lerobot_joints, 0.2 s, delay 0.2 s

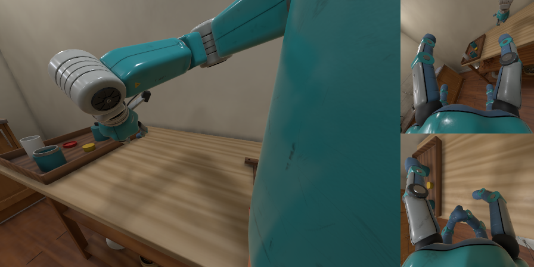R joints 73 52 -87 119 -139 102 128, 477 -284 200, 52 -48 -70, -50 50 -71, 59, tips 0 -89 114, 22 0 123, 0 -17 79, -22 0 123. L joints -8 37 35 134 -70 66 -122, 343 319 389, 59 -80 -7, -80 -59 5, 126, tips 0 73 123, 73 0 123, 0 -73 123, -73 0 123. Torso joints 612. Base. Head -60 23. Camera 122 -80 362, 46 -80 -40, -87 -50 0
{"right_j1.pos": 73.3, "right_j2.pos": 52.4, "right_j3.pos": -86.6, "right_j4.pos": 118.5, "right_j5.pos": -139.2, "right_j6.pos": 101.6, "right_j7.pos": 128.4, "right_grip.pos": 47, "right_thumb_x.pos": 0.0, "right_thumb_y.pos": -89.5, "right_thumb_z.pos": 113.9, "right_index_x.pos": 21.6, "right_index_y.pos": 0.0, "right_index_z.pos": 123.3, "right_middle_x.pos": 0.0, "right_middle_y.pos": -17.2, "right_middle_z.pos": 79.3, "right_ring_x.pos": -21.6, "right_ring_y.pos": 0.0, "right_ring_z.pos": 123.3, "left_j1.pos": -7.9, "left_j2.pos": 37.1, "left_j3.pos": 35.0, "left_j4.pos": 133.5, "left_j5.pos": -70.4, "left_j6.pos": 65.9, "left_j7.pos": -122.4, "left_grip.pos": 100, "left_thumb_x.pos": 0.0, "left_thumb_y.pos": 72.7, "left_thumb_z.pos": 123.1, "left_index_x.pos": 72.8, "left_index_y.pos": 0.0, "left_index_z.pos": 123.1, "left_middle_x.pos": 0.0, "left_middle_y.pos": -72.8, "left_middle_z.pos": 123.1, "left_ring_x.pos": -72.8, "left_ring_y.pos": 0.0, "left_ring_z.pos": 123.1, "t1.pos": 611.6, "forward.pos": 0.0, "left.pos": 0.0, "turn_left.pos": 0.0, "pan.pos": -60.0, "tilt.pos": 23.3}

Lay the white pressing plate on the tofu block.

{"right_j1.pos": 68.1, "right_j2.pos": 60.9, "right_j3.pos": -84.9, "right_j4.pos": 126.5, "right_j5.pos": -138.3, "right_j6.pos": 101.8, "right_j7.pos": 134.9, "right_grip.pos": 46, "right_thumb_x.pos": 0.0, "right_thumb_y.pos": -88.6, "right_thumb_z.pos": 113.8, "right_index_x.pos": 21.4, "right_index_y.pos": 0.0, "right_index_z.pos": 123.2, "right_middle_x.pos": 0.0, "right_middle_y.pos": -17.1, "right_middle_z.pos": 79.9, "right_ring_x.pos": -21.2, "right_ring_y.pos": 0.0, "right_ring_z.pos": 123.3, "left_j1.pos": -8.2, "left_j2.pos": 37.0, "left_j3.pos": 35.4, "left_j4.pos": 133.7, "left_j5.pos": -70.0, "left_j6.pos": 66.0, "left_j7.pos": -122.5, "left_grip.pos": 100, "left_thumb_x.pos": 0.0, "left_thumb_y.pos": 72.7, "left_thumb_z.pos": 123.1, "left_index_x.pos": 72.8, "left_index_y.pos": 0.0, "left_index_z.pos": 123.1, "left_middle_x.pos": 0.0, "left_middle_y.pos": -72.8, "left_middle_z.pos": 123.1, "left_ring_x.pos": -72.8, "left_ring_y.pos": 0.0, "left_ring_z.pos": 123.1, "t1.pos": 611.6, "forward.pos": 2.1, "left.pos": 0.0, "turn_left.pos": -0.2, "pan.pos": -59.8, "tilt.pos": 23.4}
